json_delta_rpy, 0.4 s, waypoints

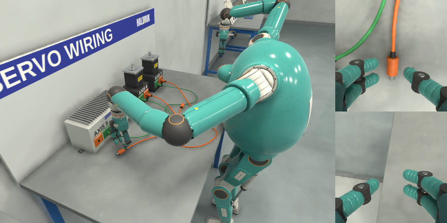R 269 -470 194, 0 0 -100, -23 97 0, 32, tips 0 -25 146, 12 24 147, -12 24 146. L 483 418 53, 3 4 -100, -92 39 -2, 32, tips 0 25 146, 12 -24 147, -12 -24 147. Base. Camera 20 980 699, 33 -75 -57, -92 -40 0

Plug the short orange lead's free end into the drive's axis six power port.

{"right": {"position": {"x": 0.1, "y": -0.1, "z": -0.1}, "thumb": {"thumb_x": 0.0, "thumb_y": 0.0, "thumb_z": 0.1}, "index": {"index_x": 0.0, "index_y": -0.1, "index_z": 0.1}, "middle": {"middle_x": 0.0, "middle_y": 0.5, "middle_z": 0.3}}, "left": {"position": {"x": -1.3, "y": 0.0, "z": -14.8}, "rotation": {"roll": 0.0, "pitch": 0.0, "yaw": 0.6}, "thumb": {"thumb_x": 0.0, "thumb_y": -0.2, "thumb_z": 0.0}, "index": {"index_x": 0.0, "index_y": -0.3, "index_z": 0.0}, "middle": {"middle_x": 0.0, "middle_y": -0.4, "middle_z": 0.6}}}
